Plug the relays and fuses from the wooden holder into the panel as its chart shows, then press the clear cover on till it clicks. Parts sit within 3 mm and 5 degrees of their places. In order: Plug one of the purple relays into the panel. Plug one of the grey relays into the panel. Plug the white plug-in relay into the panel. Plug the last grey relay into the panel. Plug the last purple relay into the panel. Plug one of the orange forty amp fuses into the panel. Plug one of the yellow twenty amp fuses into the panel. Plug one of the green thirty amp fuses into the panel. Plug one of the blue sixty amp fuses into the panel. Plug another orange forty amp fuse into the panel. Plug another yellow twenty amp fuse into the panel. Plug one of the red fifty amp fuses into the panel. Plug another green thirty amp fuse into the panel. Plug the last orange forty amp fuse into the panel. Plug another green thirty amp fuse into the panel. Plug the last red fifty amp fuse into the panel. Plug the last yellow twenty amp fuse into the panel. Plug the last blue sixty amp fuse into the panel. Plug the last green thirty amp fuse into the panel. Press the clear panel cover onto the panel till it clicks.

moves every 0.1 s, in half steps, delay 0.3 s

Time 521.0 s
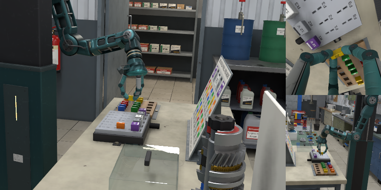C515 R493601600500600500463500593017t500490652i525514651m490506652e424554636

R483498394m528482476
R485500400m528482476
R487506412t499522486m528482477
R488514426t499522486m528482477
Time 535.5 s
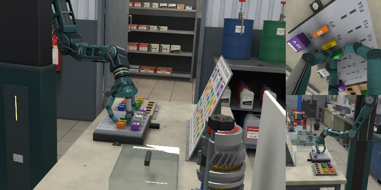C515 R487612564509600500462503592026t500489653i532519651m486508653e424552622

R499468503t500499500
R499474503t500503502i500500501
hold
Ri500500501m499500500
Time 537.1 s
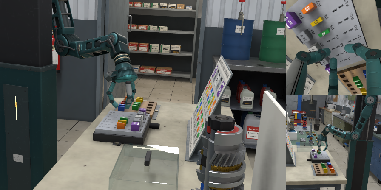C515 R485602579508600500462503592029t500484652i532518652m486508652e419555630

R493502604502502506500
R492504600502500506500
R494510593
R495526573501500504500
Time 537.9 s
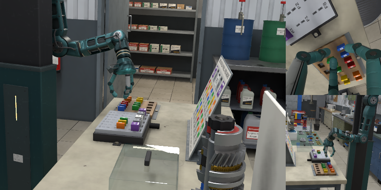C515 R482604621501600499463501593029t500484652i532518652m486508652e410557641

R499536498
R499524498
R500516500
hold
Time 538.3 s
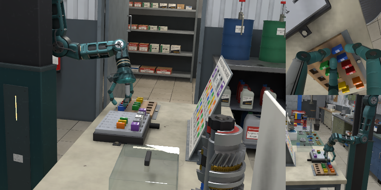C515 R482615625500600500463500593029t500484652i532518652m486508653e409557642

R500502500
R500500500
hold
Rm501499500
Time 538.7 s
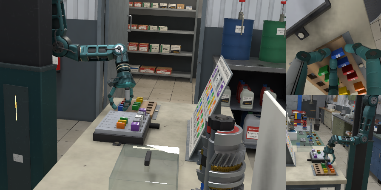C515 R482619625500600500463500593029t500484652i532518652m486508653e409557642

Rt500504500i497498500m504497500
R498498501
Rt500504500i497498500m505497500
Rt500499500i497498501m501500500
Rt500499500i497498501
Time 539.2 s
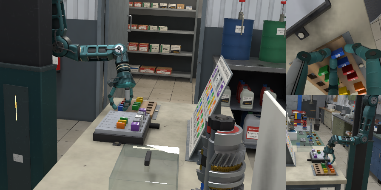C515 R482619625500600500463500593026t500486652i530518652m488507653e409557642

Ri496498500
R500496500t500503499i497498499m505497498
R500488500t500511495i487493495m515491492
R500476500t500517491i480489490m522487485
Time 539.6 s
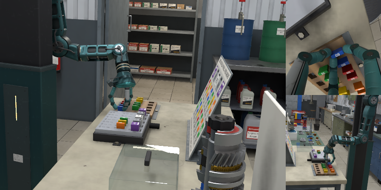C515 R482618625500600500463500593023t500486653i528516653m489507653e409557642

R500464500t500517491i479488490m522487485
R501448491
R502438480i482489492
R506444456
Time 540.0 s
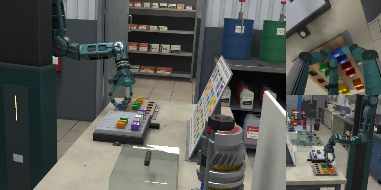C515 R481615625500600500463500593018t500488652i525514651m491505653e409557642

R509456427
R512472405
R514488398m521488485
R513498394t500516491i481489491
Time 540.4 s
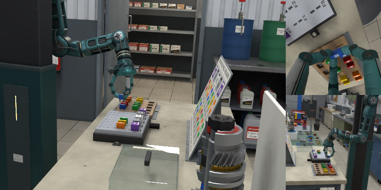C515 R482603618500600500463500593018t500488652i524514651m491505653e410557641

R511500397t500518490i478487490m524486482
R512500399t500520488i476486487m527484479
R512500405t500522487i474485486m528483477
R510506416
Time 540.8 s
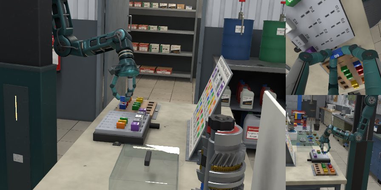C515 R485601596500600501463499593017t500488652i524514651m491505652e417556636

R508514432
R505522452
R503528472
R501526489t500521487i475486487m527484478
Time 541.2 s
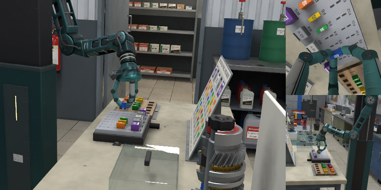C515 R488602577500600501463499593017t500488652i524514651m491505652e425553628

R499520498t500515491i483490492m521487485
Rm521487485
R500504500t500515492m521487485
Rm521487485
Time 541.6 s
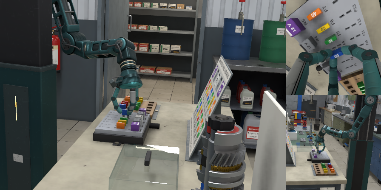C515 R488607571500600501463499593017t500488652i524514651m491505652e427551624

hold
hold
R499500503496498499500
R498502505492496496500
R498506505494496496500
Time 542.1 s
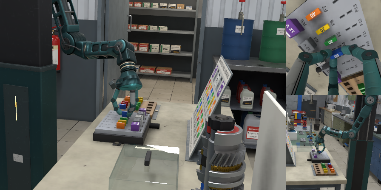C515 R488608571500600500463500593017t500488652i524514651m491505652e427551624

R497512503
R498514501
R500512500
R500514500499500498500t500517490i481488491m523486483
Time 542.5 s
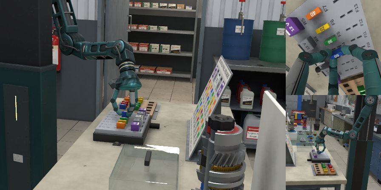C515 R488609572502600497461504592017t500488652i524514651m491505652e425552626

R498514501499500496500t500520489i478487489m525484480
R498514501499500496500t500522487i476485487m528483477
R498516501501500496500i475485487m528483477
R498520501500500494500i476485487m528483477
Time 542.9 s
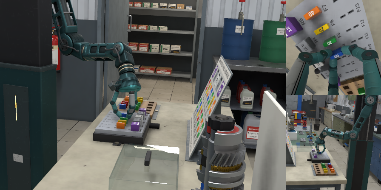C515 R488611572503600496461505592017t500488652i524514651m491505652e424552626

R496522501500502494500m528483477
R496522501
Ri476486488m528482477
R499512503501500502500i477486489m528482477
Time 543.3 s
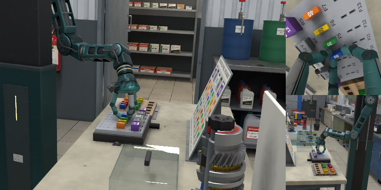C515 R488612572507600495461507592016t500488651i524514650m491505652e423553627

R501506502501500504500i477486489m528482477
R500502500502500506500i477486489m528482477
R500500500502500506500i477486489m528482477
Rm528482477
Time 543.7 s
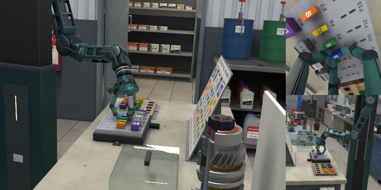C515 R488613572508600495461508592016t500488651i523513650m491505652e422553628

Ri477486489m527482477
Rt500515492i485491494m520486485
R500500500i485491494m520486485
Rt500508496i493495497m514490490
